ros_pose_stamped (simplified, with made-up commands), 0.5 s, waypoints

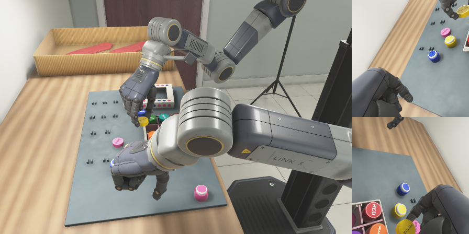R 570 53 90, 1 0 -100, 71 70 1, 14, tips 15 26 124, 15 67 125, 7 44 67, -9 40 60, -21 39 54. L 582 305 111, 0 -1 -100, -76 65 0, 24, tips 15 -20 124, 15 -74 125, 7 -44 74, -10 -41 66, -21 -39 60. Base. Camera 591 648 513, -15 -80 -57, -99 17 3
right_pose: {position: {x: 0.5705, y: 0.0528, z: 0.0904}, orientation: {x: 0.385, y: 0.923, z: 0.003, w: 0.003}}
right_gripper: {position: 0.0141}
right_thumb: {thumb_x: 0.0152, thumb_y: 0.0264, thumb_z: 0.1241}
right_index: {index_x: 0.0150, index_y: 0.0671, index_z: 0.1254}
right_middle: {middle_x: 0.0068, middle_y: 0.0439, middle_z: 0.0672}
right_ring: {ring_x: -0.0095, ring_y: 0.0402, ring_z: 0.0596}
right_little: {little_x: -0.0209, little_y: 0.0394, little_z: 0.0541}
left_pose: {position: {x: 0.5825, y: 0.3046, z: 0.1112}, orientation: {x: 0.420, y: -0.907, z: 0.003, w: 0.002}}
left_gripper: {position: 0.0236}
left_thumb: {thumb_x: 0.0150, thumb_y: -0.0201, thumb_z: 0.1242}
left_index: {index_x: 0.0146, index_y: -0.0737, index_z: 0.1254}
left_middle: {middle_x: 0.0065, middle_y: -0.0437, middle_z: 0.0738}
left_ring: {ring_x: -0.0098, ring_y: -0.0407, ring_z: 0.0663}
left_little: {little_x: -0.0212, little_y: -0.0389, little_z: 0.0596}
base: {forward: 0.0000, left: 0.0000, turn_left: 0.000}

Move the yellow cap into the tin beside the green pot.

right_pose: {position: {x: 0.5429, y: 0.0248, z: 0.0834}, orientation: {x: 0.384, y: 0.923, z: 0.000, w: 0.001}}
right_gripper: {position: 0.0000}
right_thumb: {thumb_x: 0.0158, thumb_y: 0.0375, thumb_z: 0.1214}
right_index: {index_x: 0.0167, index_y: 0.0552, index_z: 0.1225}
right_middle: {middle_x: 0.0068, middle_y: 0.0449, middle_z: 0.0633}
right_ring: {ring_x: -0.0099, ring_y: 0.0416, ring_z: 0.0564}
right_little: {little_x: -0.0210, little_y: 0.0405, little_z: 0.0519}
left_pose: {position: {x: 0.5827, y: 0.3048, z: 0.1110}, orientation: {x: 0.420, y: -0.907, z: 0.002, w: 0.002}}
left_gripper: {position: 0.0237}
left_thumb: {thumb_x: 0.0151, thumb_y: -0.0199, thumb_z: 0.1242}
left_index: {index_x: 0.0146, index_y: -0.0732, index_z: 0.1254}
left_middle: {middle_x: 0.0065, middle_y: -0.0438, middle_z: 0.0738}
left_ring: {ring_x: -0.0098, ring_y: -0.0407, ring_z: 0.0658}
left_little: {little_x: -0.0209, little_y: -0.0389, little_z: 0.0596}
base: {forward: -0.0002, left: -0.0001, turn_left: 0.000}
